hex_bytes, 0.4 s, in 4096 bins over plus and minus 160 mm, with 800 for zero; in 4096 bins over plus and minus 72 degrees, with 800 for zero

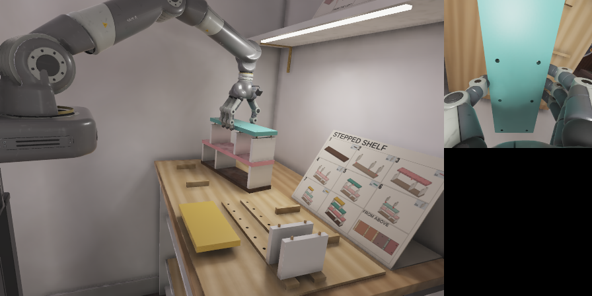R 88 170 1107, -3 100 0, -85 -2 -53, 104, tips 0 -66 176, 30 61 178, 0 61 178, -30 61 178. Base. Camera 419, 2 25 97, 100 -6 0

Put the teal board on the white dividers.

7FF7FD8A08008008006A9800800800800800800800800800800800800800800800
